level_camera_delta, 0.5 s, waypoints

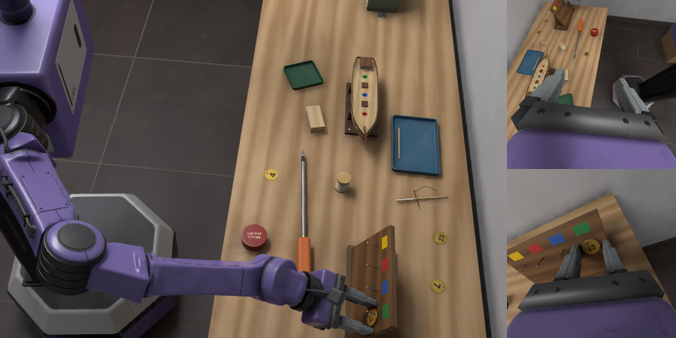R 212 1085 470, 84 53 -8, -21 18 -96, 41. L -8 842 1161, 6 63 -78, -99 16 5, 94. Base. Camera 1170, 0 80 60, 100 -1 0

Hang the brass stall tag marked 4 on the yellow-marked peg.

R485490501500500500499 L500500500
